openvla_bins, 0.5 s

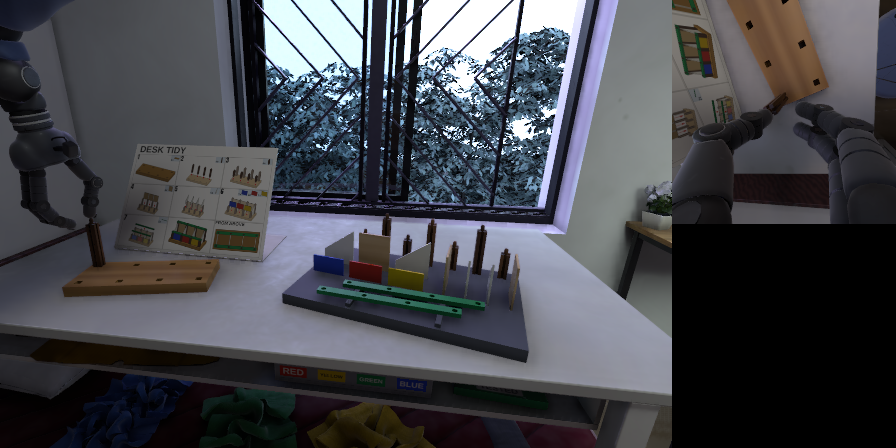R -545 -21 740, 7 88 47, -41 45 -79, 29, tips 0 -27 178, 15 24 178, -15 24 178. Base. Camera 367, 1 -95 -31

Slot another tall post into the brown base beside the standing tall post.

155 111 126 126 131 129 46 128 128 128 128 128 128 128 128 128 128 128 128
